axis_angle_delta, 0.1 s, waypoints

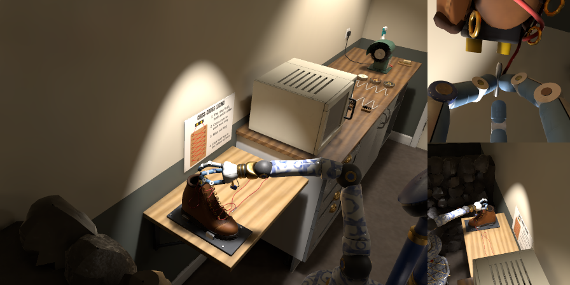R 719 43 1077, 90 36 -24, -26 89 36, 16, tips 0 -11 145, 8 4 147, -25 14 146. Base. Camera 121 1125 2038, 38 -75 -54, -87 -48 5

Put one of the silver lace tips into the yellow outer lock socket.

position: 0.1 0.2 -0.4; rotation: -0.16 0.35 -0.92 0.9; gripper: 0.2; thumb: 0.0 0.2 -0.1; index: -0.3 -0.4 -0.2; middle: 0.0 0.0 0.0
base: 0.0 0.0 0.0
